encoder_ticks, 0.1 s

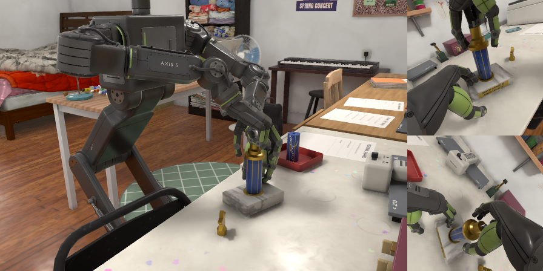R joints 90 46 -101 98 64 -50 41, 562 -175 888, 1 -2 -100, 93 37 0, 65, tips 15 7 124, 24 86 125, 6 87 125, -10 41 63, -22 40 57. L joints 59 17 -86 84 -155 31 -107, 526 -111 790, 5 -48 -87, -89 38 -26, 58, tips 15 -10 125, 24 -83 125, 6 -83 125, -10 -40 66, -21 -40 59. Torso joints 384. Base. Camera 944 -902 1211, -56 76 -32, 81 59 -2
3074,2577,901,3163,2771,1485,2514,65,15,7,124,24,86,125,6,87,125,-10,41,63,-22,40,57,2714,2246,1067,3003,281,2396,825,58,15,-10,125,24,-83,125,6,-83,125,-10,-40,66,-21,-40,59,384,0,0,2048

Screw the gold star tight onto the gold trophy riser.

3103,2585,899,3167,2804,1474,2495,65,15,7,124,24,86,125,6,87,125,-10,41,65,-22,40,57,2715,2241,1058,2989,291,2391,821,60,15,-10,125,23,-84,125,6,-86,127,-10,-40,66,-21,-40,59,386,0,0,2048
